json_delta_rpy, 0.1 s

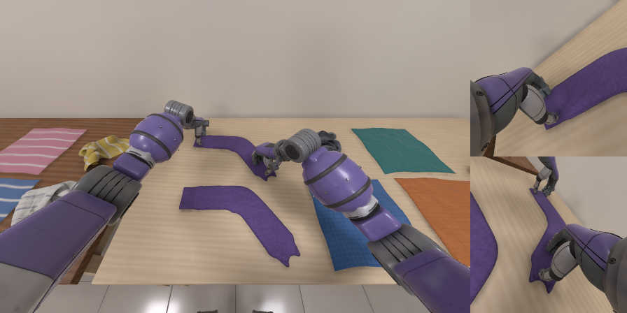R 541 -99 820, 0 0 -100, 86 52 0, 45, tips 15 16 124, 21 77 125, 4 77 125, -12 78 122. L 707 153 819, 0 -1 -100, -100 7 0, 45, tips 15 -17 124, 21 -77 125, 4 -77 125, -12 -78 122. Base. Head 0 48. Camera 172 0 1290, 67 0 -74, 0 -100 0

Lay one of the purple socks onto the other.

{"right": {"position": {"x": 0.0, "y": 0.0, "z": -1.3}}, "left": {"position": {"x": -0.2, "y": -0.4, "z": -1.4}, "grip": 0.46}}
